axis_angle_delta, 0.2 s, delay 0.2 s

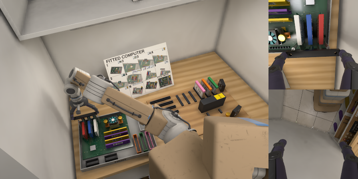R 398 -243 381, 0 0 -100, 0 100 0, 126, tips 0 -74 146, 0 74 147. L -209 718 131, 0 1 -100, -95 32 0, 126, tips 0 71 147, 0 -71 147. Base. Camera -251 -18 1006, 31 61 -73, 84 -53 -9

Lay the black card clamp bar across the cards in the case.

right position: 0.6 0.1 -0.2; rotation: 0.08 0.99 0.07 0.3
left position: 0.5 0.0 0.0; rotation: -0.19 0.98 -0.08 0.4; gripper: 11.1; thumb: 0.0 -2.3 0.4; index: 0.0 3.6 0.5
base: 0.1 0.0 0.0
